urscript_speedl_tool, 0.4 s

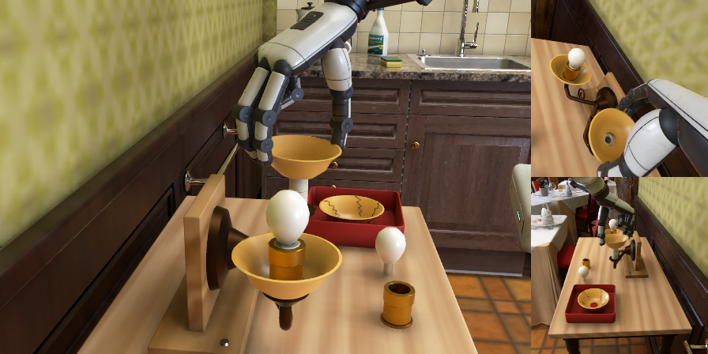R 50 207 732, -1 100 0, -87 -1 -49, 104, tips 21 3 177, 34 130 178, 9 128 178, -14 61 79, -31 59 72. Camera 413, 0 33 94, 100 -1 0

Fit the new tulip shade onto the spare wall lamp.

speedl(in_tool([0.001, -0.001, 0.024, 0.00, 0.00, 0.00]), a=5)
rq_move(87)
set_thumb([0.000, 0.000, 0.000])
set_index([0.000, 0.000, 0.000])
set_middle([0.000, 0.000, 0.000])
set_ring([0.000, 0.000, 0.000])
set_little([0.000, 0.000, 0.000])
